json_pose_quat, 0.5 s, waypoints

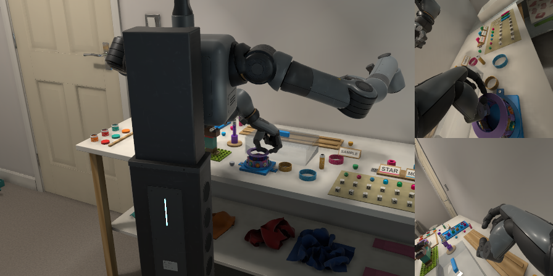R 498 -415 234, -16 84 -52, 95 28 15, 10, tips 17 28 108, 26 65 109, 6 44 75, -13 40 66. L 285 -212 61, 0 1 -100, -35 94 1, 0, tips 17 -34 108, 25 -56 109, 6 -45 63, -14 -43 56. Base. Camera -1179 -463 725, 88 29 -38, 30 -95 -3
{"right": {"position": [0.498, -0.415, 0.234], "rotation": [0.350, -0.493, -0.718, -0.345], "gripper": 0.010, "thumb": [0.017, 0.028, 0.108], "index": [0.026, 0.065, 0.109], "middle": [0.006, 0.044, 0.075], "ring": [-0.013, 0.040, 0.066]}, "left": {"position": [0.285, -0.212, 0.061], "rotation": [0.002, -0.177, 0.984, 0.004], "gripper": 0.000, "thumb": [0.017, -0.034, 0.108], "index": [0.025, -0.056, 0.109], "middle": [0.006, -0.045, 0.063], "ring": [-0.014, -0.043, 0.056]}, "base": [0.000, 0.000, 0.000]}

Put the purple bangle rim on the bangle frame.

{"right": {"index": [0.025, 0.064, 0.109], "middle": [0.006, 0.044, 0.074]}, "left": {"position": [0.285, -0.213, 0.053], "rotation": [0.002, -0.177, 0.984, 0.003], "thumb": [0.018, -0.041, 0.105], "index": [0.025, -0.050, 0.106], "ring": [-0.013, -0.043, 0.056]}}
